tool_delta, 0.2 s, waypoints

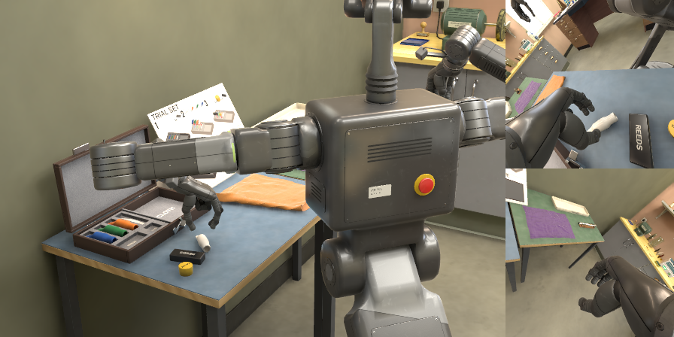R 503 580 1890, 0 100 1, -12 -1 99, 36, tips 15 21 125, 21 72 125, 4 73 125, -12 73 122, -27 75 109. L -148 801 1607, 0 100 0, -95 0 -30, 36, tips 15 -21 124, 23 -72 125, 6 -72 125, -10 -40 66, -21 -39 59. Base. Camera 862, -1 37 93, 100 2 0

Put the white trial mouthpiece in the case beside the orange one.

R500500500500500500500t500500500i500499500r500500500l500500500 L500501511500500502501t500500500i500500500m500500500l500500500 B500500500
